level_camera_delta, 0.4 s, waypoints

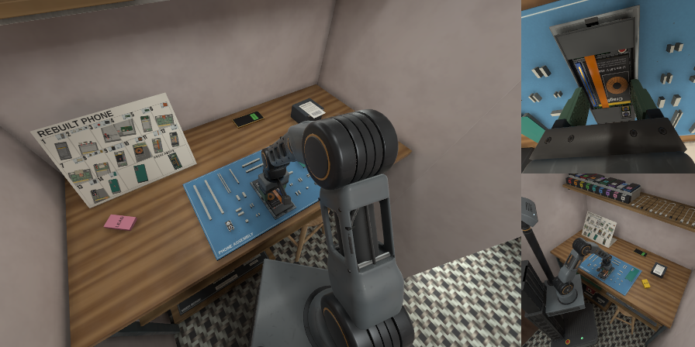R 45 653 415, 0 100 0, -86 0 -52, 66. Base. Head 10 53. Camera 695, 0 80 61, 100 0 0

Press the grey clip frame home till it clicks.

R500493500500500500466 B500500500
